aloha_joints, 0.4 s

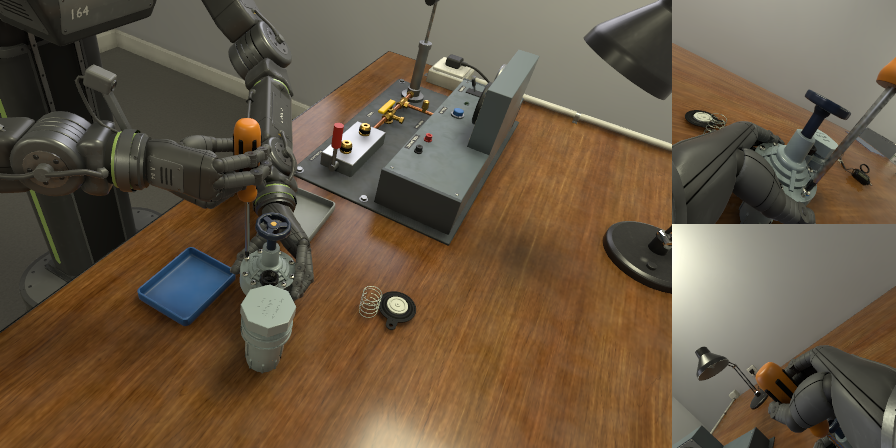R joints 28 64 -34 112 61 -10 91, 567 -201 247, 33 94 -11, 94 -33 5, 11, tips 13 28 103, 20 51 105, 5 52 105, -9 37 48, -18 35 43. L joints 50 -3 -70 58 -1 -12 126, 601 -222 70, 8 -95 -31, -100 -8 -1, 72, tips 13 2 105, 18 -87 105, 3 -79 107, -11 -77 103, -23 -77 90. Torso joints 638. Camera 840 -581 566, -29 69 -67, 87 49 12
[0.870, -0.050, -1.228, 1.007, -0.013, -0.207, 2.205, 0.90, 0.013, 0.002, 0.105, 0.018, -0.087, 0.105, 0.003, -0.079, 0.107, -0.011, -0.077, 0.103, -0.023, -0.077, 0.090, 0.491, 1.113, -0.586, 1.961, 1.059, -0.169, 1.581, 0.14, 0.013, 0.028, 0.103, 0.020, 0.051, 0.105, 0.005, 0.052, 0.105, -0.009, 0.037, 0.048, -0.018, 0.035, 0.043, 0.638]

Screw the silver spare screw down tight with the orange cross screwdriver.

[0.872, -0.052, -1.231, 1.001, -0.007, -0.208, 2.208, 0.71, 0.013, -0.019, 0.106, 0.016, -0.078, 0.107, 0.003, -0.065, 0.105, -0.010, -0.076, 0.103, -0.023, -0.077, 0.090, 0.190, 0.646, -0.120, 2.125, 0.431, -0.623, 1.786, 0.00, 0.015, 0.048, 0.096, 0.019, 0.041, 0.101, 0.004, 0.042, 0.100, -0.008, 0.037, 0.047, -0.018, 0.034, 0.043, 0.638]
